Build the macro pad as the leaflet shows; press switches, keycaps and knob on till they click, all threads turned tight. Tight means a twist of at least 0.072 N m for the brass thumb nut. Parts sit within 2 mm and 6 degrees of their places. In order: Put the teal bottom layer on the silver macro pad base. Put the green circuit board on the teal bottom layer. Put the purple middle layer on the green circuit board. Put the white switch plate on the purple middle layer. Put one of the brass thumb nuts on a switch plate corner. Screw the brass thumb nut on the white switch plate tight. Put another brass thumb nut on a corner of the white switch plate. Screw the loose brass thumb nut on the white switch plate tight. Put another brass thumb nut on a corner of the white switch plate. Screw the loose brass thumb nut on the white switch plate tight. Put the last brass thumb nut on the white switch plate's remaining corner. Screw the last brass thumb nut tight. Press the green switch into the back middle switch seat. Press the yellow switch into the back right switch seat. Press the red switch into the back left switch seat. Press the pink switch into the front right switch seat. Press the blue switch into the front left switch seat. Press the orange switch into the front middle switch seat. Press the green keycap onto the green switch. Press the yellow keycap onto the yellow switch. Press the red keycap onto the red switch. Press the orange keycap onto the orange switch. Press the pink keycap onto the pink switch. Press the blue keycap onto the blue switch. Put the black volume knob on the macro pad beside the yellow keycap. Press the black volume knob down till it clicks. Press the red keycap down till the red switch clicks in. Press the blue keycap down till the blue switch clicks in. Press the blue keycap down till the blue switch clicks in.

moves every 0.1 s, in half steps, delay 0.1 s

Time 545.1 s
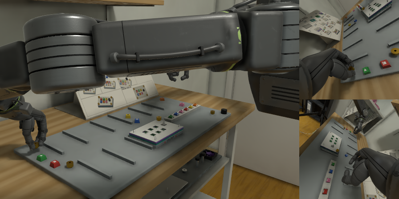C517 R526553480500600500415500447010t515523590i514556591m506536562r492534555l482533550e614492515 L431577407500600500470500405009t513472605i520452605m506450605r492465549l482466545e473511337

Re496496499 L610480542500460500500t501492498i499504499m499504499l500499499e516464452
L623490549502458498500t501491497m499504498r500499499e512466468
L629494550502456498500i499505499
L631494550502456498500r500499498l500500499
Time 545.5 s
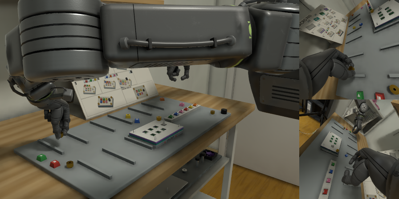C517 R526553480500600500415500447010t515523590i514556591m506536562r492534555l482533550e614491515 L447573413499600499491499400009t513472604i520451605m505450605r492465549l482465544e476505329

L631494550502454498500
L631494550502454498500
L626494551502456498500
L617494549504458499500
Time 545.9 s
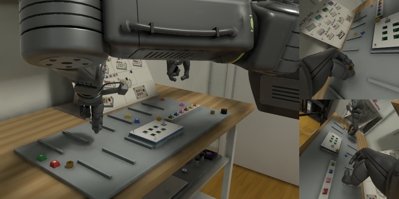C517 R526553480500600500415500447010t515523590i514556591m506536562r492534555l482533550e614491515 L469572422499600499517499401008t513471604i520451606m505450605r492464547l482465543e475501330

L602498542504462499500e480518569
L579502532504470499500
L553508521502480498500
L530510512502488498500
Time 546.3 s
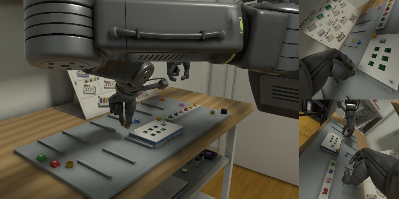C517 R526553480500600500415500447010t515523590i514556591m506536562r492534555l482533550e614491515 L487572429500600500539500408008t513471604i520451606m505450605r492464547l482465543e472504340

hold
L506502499500498500500
hold
hold
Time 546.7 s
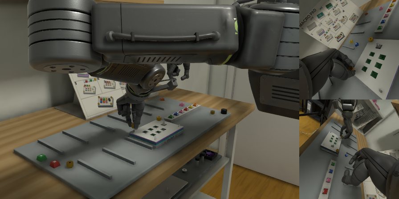C517 R526553480500600500415500447010t515523590i514556591m506536562r492534555l482533550e614491515 L491573431500600501544500410008t513471604i520451606m505450605r492464547l482465543e471506343

hold
L500500500
Li499506498
hold
hold
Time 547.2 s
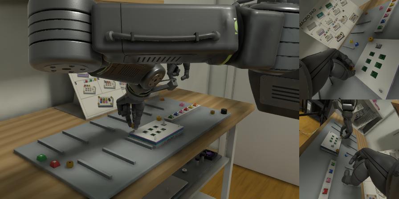C517 R526553480500600500415500448010t515523590i514556591m506536562r492534555l482533550e614491515 L491573431500600500544500410008t513471604i520452606m505450605r492464547l482465543e471506344

hold
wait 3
L502500498
L502504498
L502506498
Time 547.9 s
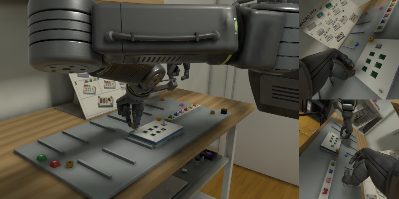C517 R526553480500600500415500447010t515523590i514556591m506536562r492534555l482533550e614491515 L491574431500600500544500410008t513471604i521452606m505450605r492464547l482465543e471506344

L500508498
L500508498
L500508498
L502508498
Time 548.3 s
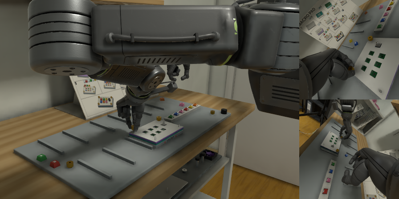C517 R526553480500600500415500447010t515523590i514556591m506536562r492534555l482533550e614491515 L491575431500600500544500410008t513471604i521452606m505450605r492464547l482465543e471507344

hold
Lt502491498m501503500
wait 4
Lt500496499i500502499m499502499r500500501l500500501
Lt500504500i503497500m497496500
Lt501505500i503496500r500501502l500501502
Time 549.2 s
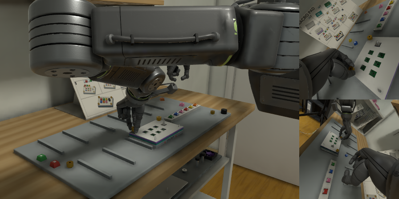C517 R526553480500600500415500447010t515523590i514556591m506536562r492534555l482533550e614491515 L491576431500600500544500410008t513472605i521452606m506451605r492464547l482465543e471507344

Lt503504500i501496500m496498500r500501502
L500500498t505501500i498496500m496502500l501501502
Lt505499500i496497500m497504500r500500502
Lt504497500m499504500
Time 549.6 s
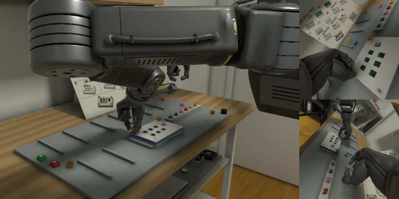C517 R526553480500600500415500448010t515523590i514556591m506536562r492534555l482533550e614491515 L491576431500600500544500410016t515476605i522448605m501448605r492465550l482466545e471507344

Lt501494499i497502499m501504499l500500501
Lt498490498i497507499m503506499r500500501
Lt497488497i497510498m504507498
Lt495491498i499509498m503503499
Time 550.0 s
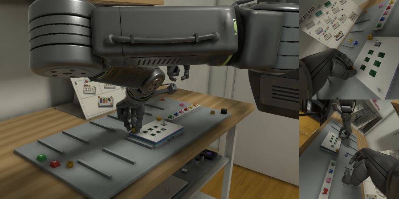C517 R526553480500600500415500448010t515523590i514556591m506536562r492534555l482533550e614491515 L491576431500600500544500410009t518472604i518448605m501453605r492465551l482467547e471507344

Lm502502499
Lt495491498
Lt495490497i501509498m502501499l500500501
hold
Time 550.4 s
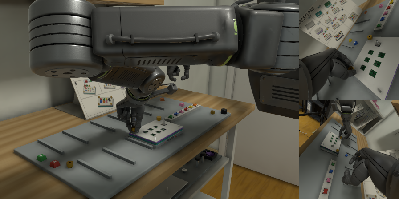C517 R526553480500600500415500448010t515523590i514556591m506536562r492534555l482533550e614491515 L491576431500600500544500410008t516472605i518450605m504454605r492465552l482467547e471507344

Li501509498m503502498
Lt496489497i500510498
Lm502503498
hold
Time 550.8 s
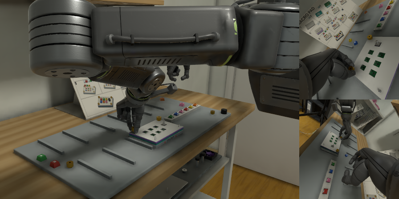C517 R526553480500600500415500447010t515523590i514556591m506536562r492534555l482533550e614491515 L491576431500600500544500410008t513472605i521452606m507451605r492465552l482467548e471507344

Lt497500500i501502500m501498500r500500501
Lt498503500i504499500m499496500
L500500498t499504500m498496500
Lt501503499i502497499m496498499
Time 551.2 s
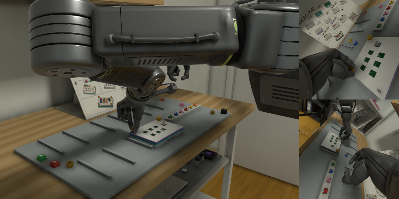C517 R527553481500600500415500448010t515523590i514556591m506536562r492534555l482533550e614491515 L491576431500600500544500410010t509473605i523454606m509447606r492465552l482467548e471507344

Lt506502500i498494500m494501500
Lt509500500i495493500m493505500
Lt509499500i494494500m495506500
Lt505496499i495499499m498506499
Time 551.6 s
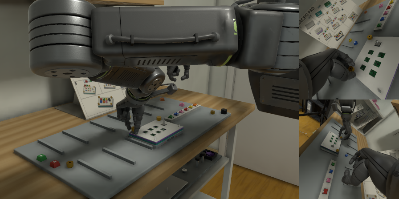C517 R526553480500600500415500447010t515523590i514556591m506536562r492534555l482533550e614491515 L491576431500600500544500410016t514476605i523449606m502447606r492465553l482467548e471507344

Lt500491499i497505499m501506499
Lt497488497i497509498m503507498
Lt494490498i498509498m504504499
Li499508498
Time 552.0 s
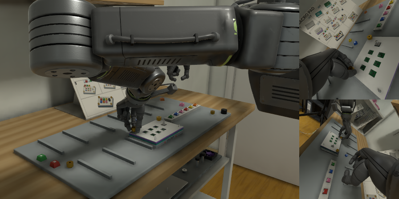C517 R526553480500600500415500447010t515523590i514556591m506536562r492534555l482533550e614491515 L491576431500600500544500410008t518472605i518449605m501454605r492465553l482467548e471507344

Li500508498m502502499
Lt496490497i501508498m501502499
Lt496489497i501509498m502502499
Lt496489497i501509498m502503498
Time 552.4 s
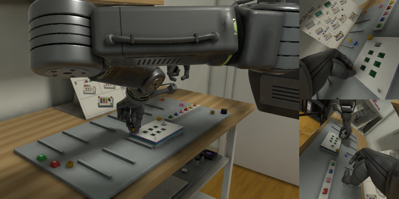C517 R526553480500600500415500448010t515523590i514556591m506536562r492534555l482533550e614491515 L491576431500600500544500410009t515472605i518450606m504452606r492465553l482467548e471507344

Lt496489497i501509498m502503498
Li500509498m502504498
Lt498488497
Lt498499500i501501500m502500500
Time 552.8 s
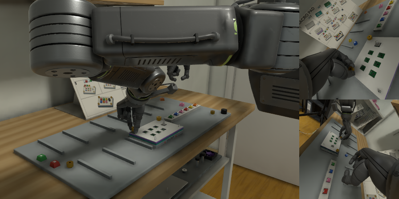C517 R527553481500600500415500448010t515523590i514556591m506536562r492534555l482533550e614491515 L491576431500600500544500410008t511472605i521454606m507450606r492465553l482467548e471507344

Lt498502499i503499499m500497499
Lt498504499i504498500m498496499
Lt500503499m497497499
Lt504503500i500495500m495500500
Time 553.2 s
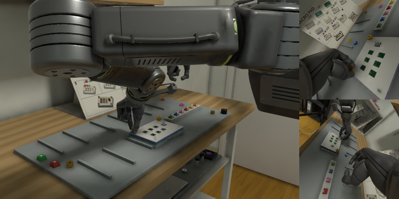C517 R526553480500600500415500447010t515523590i514556591m506536562r492534555l482533550e614491515 L491576431500600500544500410011t508474605i524454605m508447605r492465553l482467548e471507344

Lt509501500i496494500m493503500
Lt510499500i494493500m494506500
Lt507497500i495496500m496506500
Lt502493499i496502499m500506499
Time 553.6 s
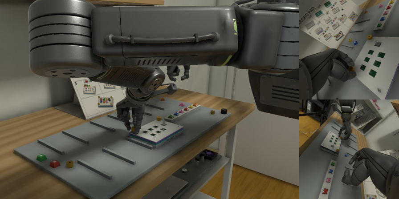C517 R526553480500600500415500447010t515523590i514556591m506536562r492534555l482533550e614491515 L491576431500600500544500410016t516476604i522448606m501448605r492465553l482467548e471507344

Lt498489498i497508498m503507498
Lt497488498i498510498m504507498
Lt495491498m503503499
Li500508498m502502499
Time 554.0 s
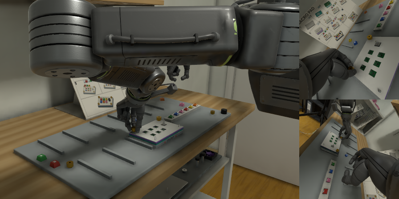C517 R526553480500600500415500447010t515523590i514556591m506536562r492534555l482533550e614491515 L491576431500600500544500410007t518471604i517449605m502454605r492465553l482467548e471507344

Lt494491497i500508498
Li501508498m502502498
Lt495490497i501509498
Lt496489497m502503498
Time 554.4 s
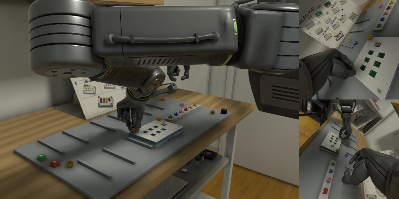C517 R527553480500600500415500448010t515523590i514556591m506536562r492534555l482533550e614491515 L491576431500600500544500410008t515472605i518451606m504451606r492465553l482467548e471507344

Li500508498m502504498
Lt498488497i499508498m502504498
hold
Lt499501500i503500500m500498500
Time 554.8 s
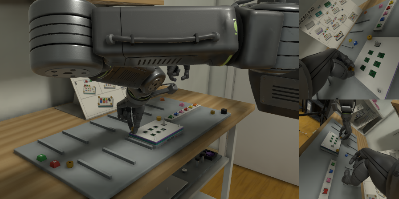C517 R527553480500600500415500448010t515523590i514556591m506536562r492534555l482533550e614491515 L491576431500600500544500410007t510472605i521454606m508449606r492465553l482467548e471507344

Lt499504500i505498500m499496500
Lt500505500m498496500
Lt503504500i502496500m496498500
Lt507502500i497494500m493502500
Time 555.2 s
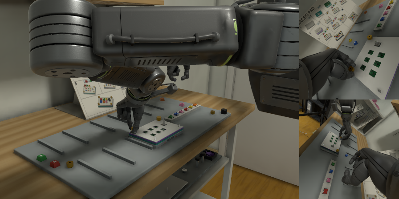C517 R526553480500600500415500447010t515523590i514556591m506536562r492534555l482533550e614491515 L491576431500600500544500410012t508475605i525454606m508446606r492465553l482467548e471507344

Lt510500500i494493500m493505500
Lt508498500i494495500m495506500
Lt504495499i495500499m499506499
Lt499490498i497506499m502507498
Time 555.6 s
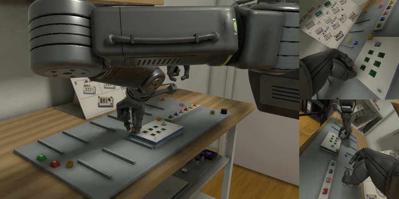C517 R526553480500600500415500447010t515523590i514556591m506536562r492534555l482533550e614491515 L491576431500600500544500410016t517476605i521447606m500449606r492465553l482467548e471507344

Lt497487497i497509498m504507497
Lt495491498i498509498m503504499
Lt495492498i499508498
Lm502502499
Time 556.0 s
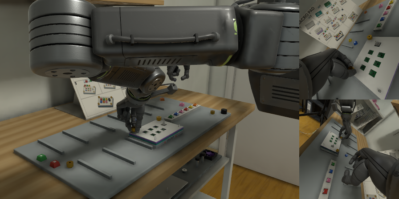C517 R526553480500600500415500448010t515523590i514556591m506536562r492534555l482533550e614491515 L491576431500600500544500410007t517471605i517450605m503454605r492465553l482467548e471507344

Lt496491497i501508498m502502499
Lt496490497i501508498m502502498
Lt496489497i501509498m502502498
Lt496489497i501509498m502502498
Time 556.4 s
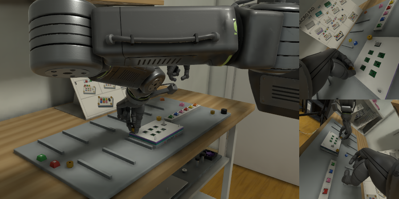C517 R526553480500600500415500448010t515523590i514556591m506536562r492534555l482533550e614491515 L491576431500600500544500410008t514472605i518451606m505452606r492465553l482467548e471507344

Lm502503498
Lt498488496m502504498
Lt499500500i502501500m502499500
Lt499503500i504499500m500496500
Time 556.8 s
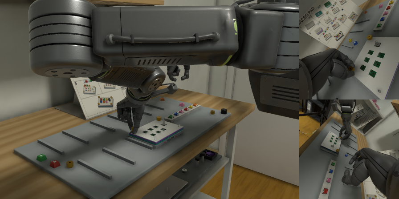C517 R527553480500600500415500448010t515523590i514556591m506536562r492534555l482533550e614491515 L491576431500600500544500410007t510472605i521454606m508450606r492465553l482467548e471507344

Lt499504500i504498500m498495500
Lt501503500i503497500m496497500
Lt505503500i499495500m494501500
Lt509501500i495493500m493504500
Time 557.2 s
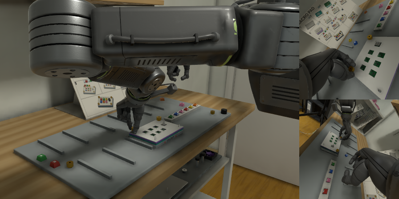C517 R526553480500600500415500447010t515523590i514556591m506536562r492534555l482533550e614491515 L491576431500600500544500410014t509475605i526453606m507445606r492465553l482467548e471507344

Lt509499500i494494500m495506500
Lt506496500i495498500m497506500
Lt501492499i496504499m501506499
Lt498488497i497508498m503507498
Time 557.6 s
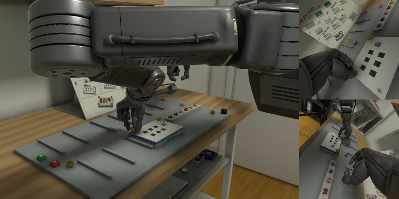C517 R526553480500600500415500447010t515523590i514556591m506536562r492534555l482533550e614491515 L491576431500600500544500410014t518475605i520446606m500451606r492465553l482467548e471507344

Lt497488497i498509498m504506498
Lt495492498i499508498m503503499
Lt495492498i500508498m502502499
Lt495491497m501501499
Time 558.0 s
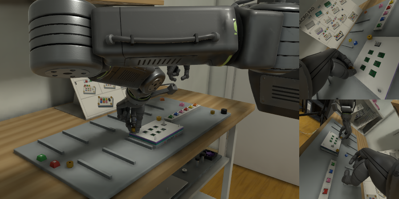C517 R526553480500600500415500448010t515523590i514556591m506536562r492534555l482533550e614491515 L491576431500600500544500410007t517471605i517450605m503454605r492465553l482467548e471507344

Lt495490497i501508498m502501499
Lt495490497i501508498m502502498
Lt496489497i501509498m502503498
Lm502503498
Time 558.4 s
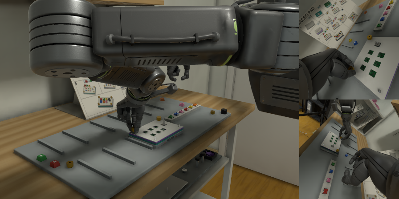C517 R527553480500600500415500447010t515523590i514556591m506536562r492534555l482533550e614491515 L491576431500600500544500410008t513472605i520452606m506451606r492465553l482467548e471507344

Lt498488497i499508498
Li498508498m501504498
Lt498501500i503500500m500497500
Lt498504500i504498500m499495500
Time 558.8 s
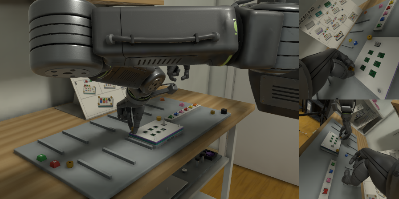C517 R527553480500600500415500448010t515523590i514556591m506536562r492534555l482533550e614491515 L491576431500600500544500410007t509472605i522455606m508450606r492465553l482467548e471507344

Lt500504500i504497500m498496500
Lt503503500i501495500m496499500
Lt508502500i497494500m493503500
Lt510500500i494493500m493505500
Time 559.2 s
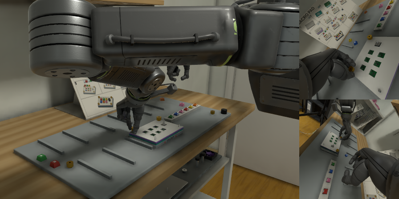C517 R526553480500600500415500447010t515523590i514556591m506536562r492534555l482533550e614491515 L491576431500600500544500410014t509476605i526452606m506445606r492465553l482467548e471507344

Lt508498499i494496500m496506500
Lt503494499i496501500m499506499
Lt498490498i497507499m503507498
Lt497488497i498510498m504507497
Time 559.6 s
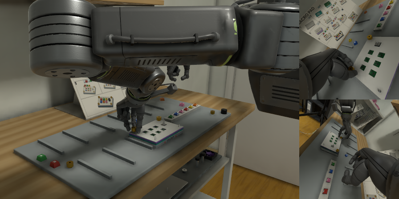C517 R526553480500600500415500447010t515523590i514556591m506536562r492534555l482533550e614491515 L491576431500600500544500410013t519474605i519447606m500452606r492465553l482467548e471507344

Lt495491498i498509498m503503499
Lt495492498i499508498
Lm501501499
Lt495491497i501508498m502501499
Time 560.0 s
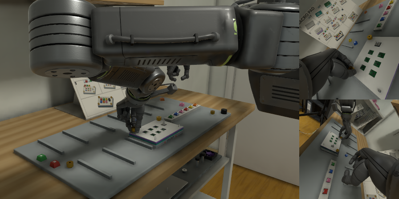C517 R526553480500600500415500448010t515523590i514556591m506536562r492534555l482533550e614491515 L491576431500600500544500410007t517471605i517450606m503454605r492465553l482467548e471507344

Lt495490497
Li501509498m503502499
Lt496489497i501509498m503503498
hold
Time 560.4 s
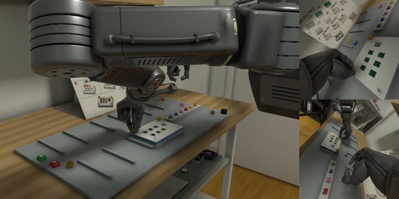C517 R527553480500600500415500448010t515523590i514556591m506536562r492534555l482533550e614491515 L491576431500600500544500410008t513472605i519452606m506451606r492465553l482467548e471507344

Li499508498m501504498
Lt499500500i502501500m500498500
Lt498503500i504499500m499496500
Lt499504500i504498500m498495500
